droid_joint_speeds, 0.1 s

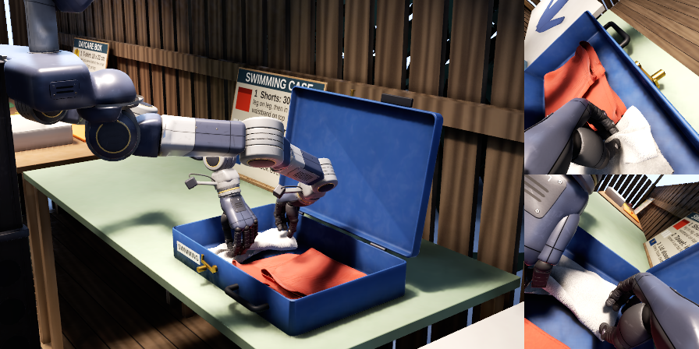R joints 22 81 -120 40 -20 55 86, 606 -93 66, 2 16 -99, 12 98 16, 26, tips 15 27 124, 21 68 125, 4 69 126, -13 70 121, -28 71 110. L joints 8 73 -100 73 86 -52 -25, 443 -76 47, 0 21 -98, -2 98 21, 3, tips 16 -42 122, 20 -61 126, 4 -59 125, -12 -54 122, -28 -56 109. Torso joints 631. Base. Camera -431 -1433 716, 56 78 -28, 81 -58 -1

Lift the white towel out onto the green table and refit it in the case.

[0.00, 0.00, 0.00, 0.00, 0.00, 0.00, 0.00, 0.68, 0.000, 0.000, 0.000, 0.000, 0.000, 0.000, 0.000, 0.000, 0.000, 0.000, 0.000, 0.000, 0.000, 0.000, 0.000, 0.00, 0.00, 0.00, 0.00, 0.00, 0.00, 0.00, 1.00, 0.000, 0.000, 0.000, 0.000, 0.000, 0.000, 0.000, 0.000, 0.000, 0.000, 0.000, 0.000, 0.000, 0.000, 0.000, 0.000, 0.000, 0.000, 0.00]
